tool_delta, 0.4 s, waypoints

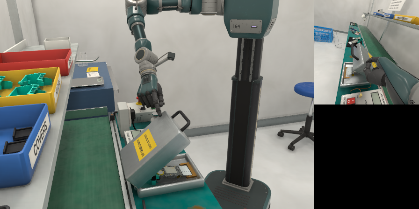R 3 376 909, 33 92 -21, -26 -13 -96, 0, tips 33 78 94, 28 109 121, 5 40 64, -10 37 59, -22 37 54. Camera 568, -1 36 93, 100 3 0

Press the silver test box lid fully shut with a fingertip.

R506494508504493497500t500500500i501497501m500500500r500500500l500500500
